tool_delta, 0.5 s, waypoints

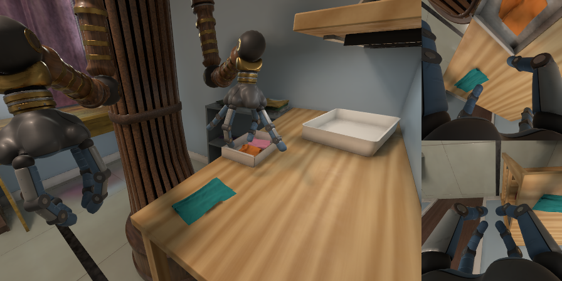R -254 245 279, 20 96 -17, 98 -19 9, 32, tips 0 -26 179, 26 0 179, 0 26 179, -26 0 179. L 88 255 587, -10 99 -12, 69 16 71, 84, tips 0 58 179, 142 0 161, 0 -46 179, -143 0 161. Base. Camera 1178, -1 40 92, 100 4 0

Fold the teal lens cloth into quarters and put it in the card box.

R500500500500500500499t500500500i500500500m500501500r500500500 L494446512494500503478t500486500i504500496m500508499r497500497 B500500500
